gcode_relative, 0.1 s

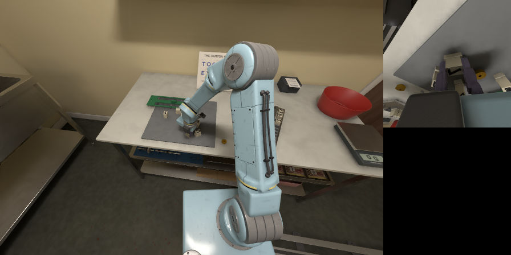R 469 173 836, 0 1 -100, 61 79 1, 25. Base. Camera 16 182 1450, 63 -2 -78, -4 -100 0

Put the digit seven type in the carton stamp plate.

G91 G1 X0.0 Y0.0 Z3.9 A0.0 B0.0 C0.0 S0.0
